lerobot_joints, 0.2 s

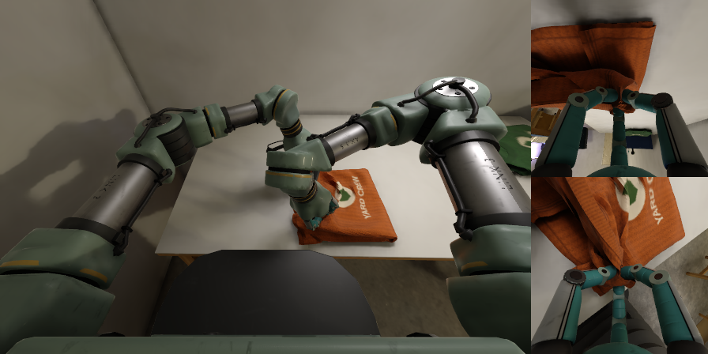R joints 99 18 -103 131 -136 132 31, 357 -148 886, 14 -46 -88, -85 -51 12, 6, tips 0 -13 144, 9 4 143, -9 4 142. L joints 87 3 -86 69 -104 80 71, 544 -147 887, -3 -46 -89, 86 44 -26, 4, tips 0 10 143, 10 -5 143, -7 -5 143. Torso joints 285. Base. Head 0 48. Camera 105 -1 1319, 67 0 -75, 0 -100 0
{"right_j1.pos": 99.5, "right_j2.pos": 17.9, "right_j3.pos": -103.4, "right_j4.pos": 131.4, "right_j5.pos": -136.4, "right_j6.pos": 132.4, "right_j7.pos": 31.4, "right_grip.pos": 4, "right_thumb_x.pos": 0.0, "right_thumb_y.pos": -12.8, "right_thumb_z.pos": 143.7, "right_index_x.pos": 8.7, "right_index_y.pos": 4.2, "right_index_z.pos": 142.6, "right_middle_x.pos": -9.3, "right_middle_y.pos": 4.2, "right_middle_z.pos": 142.2, "left_j1.pos": 86.9, "left_j2.pos": 2.6, "left_j3.pos": -86.4, "left_j4.pos": 68.8, "left_j5.pos": -103.9, "left_j6.pos": 80.4, "left_j7.pos": 70.8, "left_grip.pos": 3, "left_thumb_x.pos": 0.0, "left_thumb_y.pos": 10.3, "left_thumb_z.pos": 143.4, "left_index_x.pos": 9.5, "left_index_y.pos": -5.2, "left_index_z.pos": 142.6, "left_middle_x.pos": -7.2, "left_middle_y.pos": -5.1, "left_middle_z.pos": 142.8, "t1.pos": 285.2, "forward.pos": 0.0, "left.pos": 0.0, "turn_left.pos": 0.0, "pan.pos": 0.0, "tilt.pos": 47.9}

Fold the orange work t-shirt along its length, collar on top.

{"right_j1.pos": 99.9, "right_j2.pos": 12.9, "right_j3.pos": -106.0, "right_j4.pos": 128.7, "right_j5.pos": -136.3, "right_j6.pos": 134.5, "right_j7.pos": 31.9, "right_grip.pos": 3, "right_thumb_x.pos": 0.0, "right_thumb_y.pos": 4.1, "right_thumb_z.pos": 133.7, "right_index_x.pos": -11.4, "right_index_y.pos": -6.3, "right_index_z.pos": 128.1, "right_middle_x.pos": 10.5, "right_middle_y.pos": -6.5, "right_middle_z.pos": 128.3, "left_j1.pos": 84.1, "left_j2.pos": 6.3, "left_j3.pos": -84.1, "left_j4.pos": 73.0, "left_j5.pos": -103.9, "left_j6.pos": 76.6, "left_j7.pos": 71.6, "left_grip.pos": 4, "left_thumb_x.pos": 0.0, "left_thumb_y.pos": -4.9, "left_thumb_z.pos": 134.2, "left_index_x.pos": -11.0, "left_index_y.pos": 6.5, "left_index_z.pos": 128.0, "left_middle_x.pos": 12.5, "left_middle_y.pos": 7.6, "left_middle_z.pos": 127.6, "t1.pos": 285.3, "forward.pos": 0.0, "left.pos": 0.1, "turn_left.pos": 0.0, "pan.pos": 0.0, "tilt.pos": 47.9}
